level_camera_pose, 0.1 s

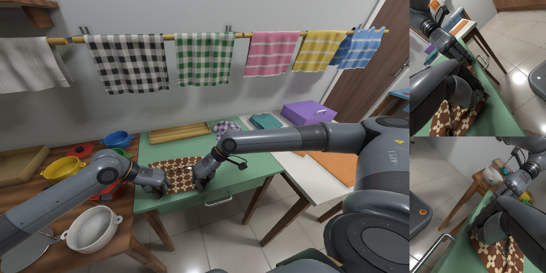R -7 506 304, -7 100 -3, -92 -7 -39, 0, tips 18 44 121, 24 57 124, 6 54 123, -14 43 56. L -169 505 267, 6 100 1, -98 6 -21, 0, tips 18 -45 121, 24 -54 123, 6 -55 124, -14 -43 57. Base. Head -17 40. Camera 1319, 0 64 77, 100 0 0
R498627326493600497408493461000t500500500i500500500m500500500r500500500 L458626317506600501402506479000t500500500i500500500m500500500r500500500 B500500500 E500500

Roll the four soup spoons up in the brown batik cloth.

R499625324t502518492i499488495m500490495 L458625314506600501402506479000t502484492i499510496m500511495
